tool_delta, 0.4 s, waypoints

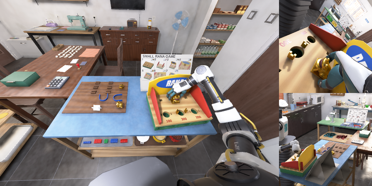R 261 489 436, -6 99 8, -99 -5 -15, 64, tips 15 8 124, 24 87 126, 6 88 126, -10 41 60, -22 40 54. Base. Head -17 41. Camera 1375, 2 72 70, 100 -2 0

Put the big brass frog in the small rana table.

R499501487500500500505t501495500i500501500m500499500r500500506l500499505 B500500500
